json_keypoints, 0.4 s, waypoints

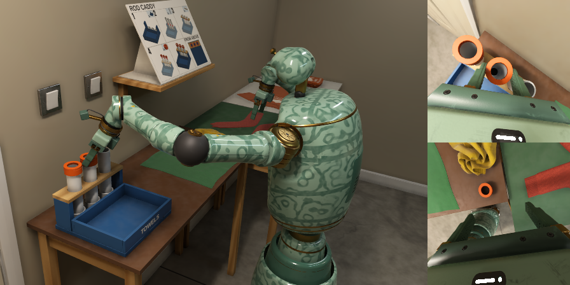R 358 -338 175, 19 1 -98, 1 -100 -1, 110. L 640 470 207, 48 21 -85, 39 -92 0, 51. Base. Camera -164 1321 805, 37 -83 -42, -90 -43 7
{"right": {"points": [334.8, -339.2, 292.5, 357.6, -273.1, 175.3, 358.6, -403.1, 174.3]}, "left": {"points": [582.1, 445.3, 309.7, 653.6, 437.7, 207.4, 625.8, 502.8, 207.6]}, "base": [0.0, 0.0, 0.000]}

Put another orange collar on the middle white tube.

{"right": {"points": [335.0, -340.1, 291.9, 357.0, -273.4, 175.0, 359.4, -403.3, 173.5]}, "left": {"points": [583.3, 446.8, 310.3, 655.9, 432.0, 207.0, 622.9, 509.1, 206.8]}, "base": [-0.1, 0.0, 0.000]}
